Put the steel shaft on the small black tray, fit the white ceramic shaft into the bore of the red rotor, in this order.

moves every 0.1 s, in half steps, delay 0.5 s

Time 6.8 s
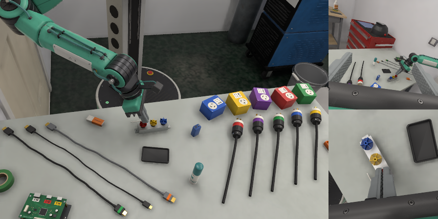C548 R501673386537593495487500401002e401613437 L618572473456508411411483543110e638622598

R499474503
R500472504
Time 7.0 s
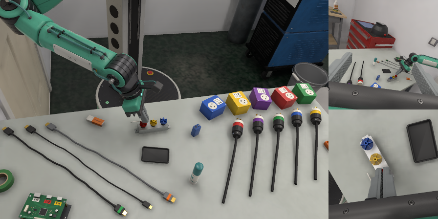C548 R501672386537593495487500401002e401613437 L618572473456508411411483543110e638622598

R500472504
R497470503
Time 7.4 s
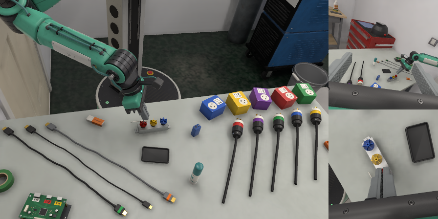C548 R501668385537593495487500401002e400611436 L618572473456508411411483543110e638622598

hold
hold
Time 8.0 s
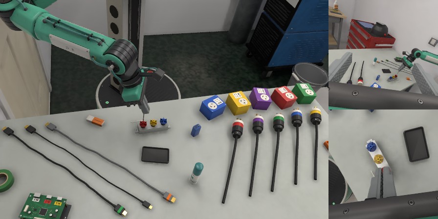C548 R501661386537593495487500401002e400608436 L618572473456508411411483543110e638622598

R522508453496498471500
R524514452496498467500
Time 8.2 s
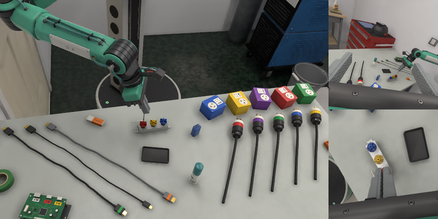C548 R501661386537593495487500401002e400608436 L618572473456508411411483543110e638622598

R522516453496496467500
R522516451496496467500
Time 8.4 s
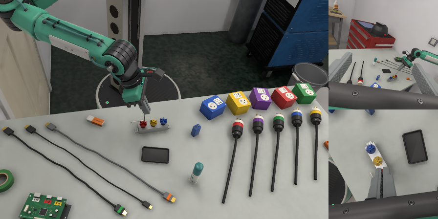C548 R502660384541591495488500401002e400609436 L618572473456508411411483543110e638622598

R522516453495498469500
R519518460496498471500
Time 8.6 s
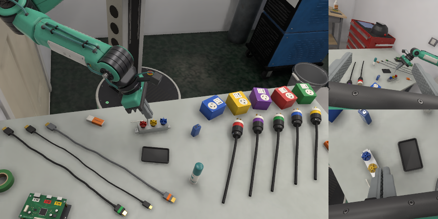C548 R504660379549587495489501401002e401612436 L618572473456508411411483543110e638622598

R515522469496498476500
R510522482496500482500
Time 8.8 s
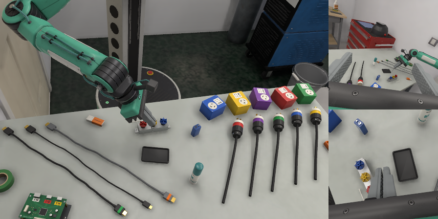C548 R507662373559580495490501400002e403618438 L618572473456508411411483543110e638622598

R505518491500500489500
R503512497499500494500
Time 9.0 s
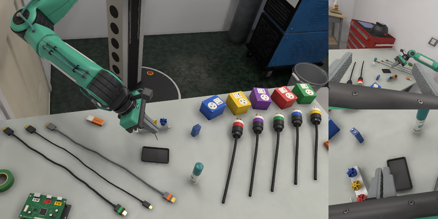C548 R509664368569573495492501400002e407625439 L618572473456508411411483543110e638622598

R501508497498500496500
hold
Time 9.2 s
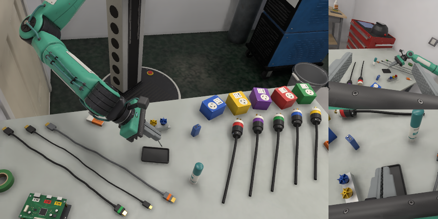C548 R511667363576565495493501400002e411630440 L618572473456508411411483543110e638622598

R499498503499500498500
hold
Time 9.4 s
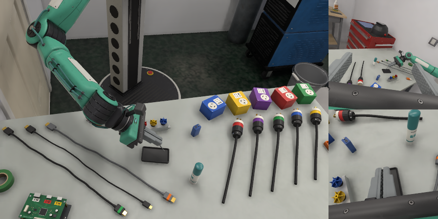C548 R512669361579561495493500400002e414635441 L618572473456508411411483543110e638622598

hold
R501506502500500500506
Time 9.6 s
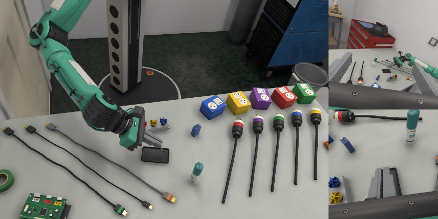C548 R513671361580559495493500400002e416637442 L618572473456508411411483543110e638622598

R499514503
R491520504
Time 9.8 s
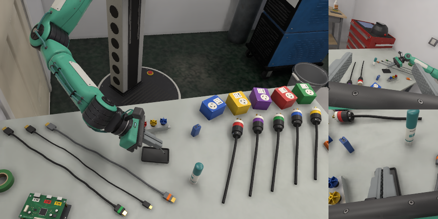C548 R513671361581559495493500400002e416637442 L618572473456508411411483543110e638622598

R482520504
R477520504 L500498504
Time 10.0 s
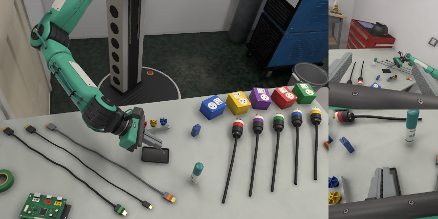C548 R513671361581558495493500400002e416638442 L618572473456508411411483543110e638622598

R478522505
R480526505
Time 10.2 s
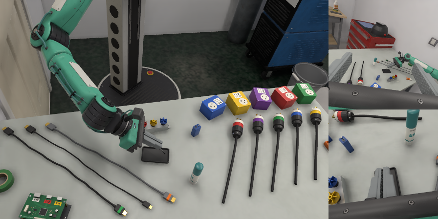C548 R513672361581558495494500400002e417638442 L618572473456508411411483543110e638622598

R485528505
R491522504
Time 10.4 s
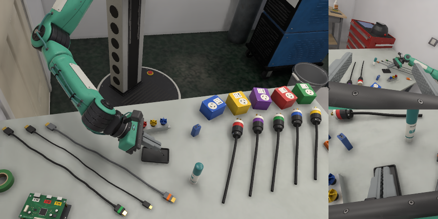C548 R511675361581558495494500400003e417639443 L618572473456508411411483543110e638622598

R495516502
R499510503
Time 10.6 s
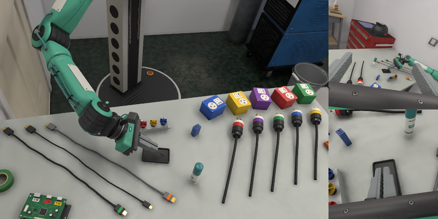C548 R509677361581558495494500400003e416639444 L618572473456508411411483543110e638622598

R499506503
hold
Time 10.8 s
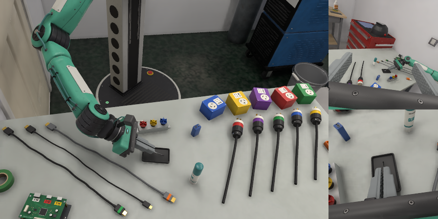C548 R507680361581558495494500400003e416640445 L618572473456508411411483543110e638622598

hold
hold
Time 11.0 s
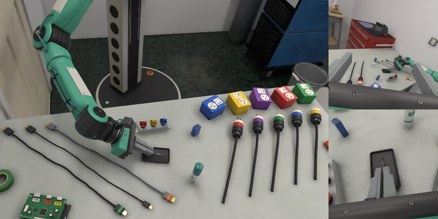C548 R506682361581558495494500400003e416641446 L618572473456508411411483543110e638622598

R500498504500500500514
hold
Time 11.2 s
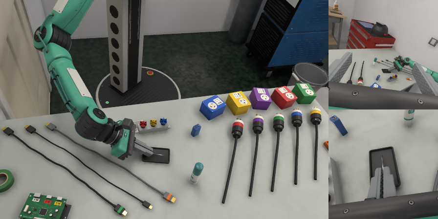C548 R506684361581558495494500400003e417642446 L618572473456508411411483543110e638622598

hold
hold
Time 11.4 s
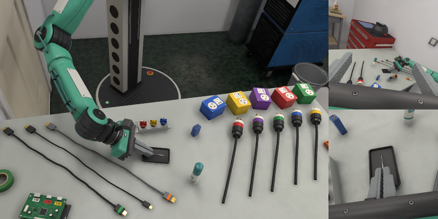C548 R506684361581558495494500400003e417642446 L618572473456508411411483543110e638622598

hold
hold
R501482502
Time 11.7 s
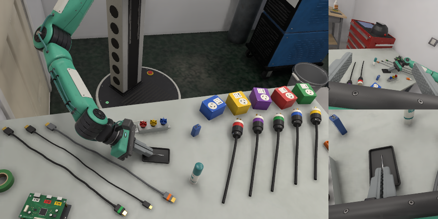C548 R506684361581558495494500400003e417642446 L618572473456508411411483543110e638622598

R500466504
R494448516500496500500
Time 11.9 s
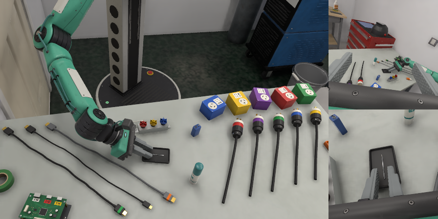C548 R506684361581558495494500400017e417642446 L618572473456508411411483543110e638622598

R485438531500490500500
R476438553500486500500
R466452575499484498500e451476527
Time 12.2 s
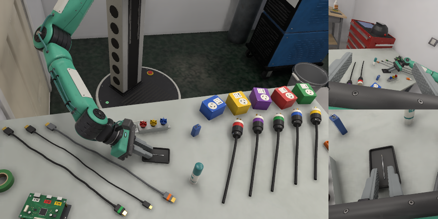C548 R506684361581558495494500400017e417642446 L618572473456508411411483543110e638622598

R458472591499482498500
R455492599501480497500
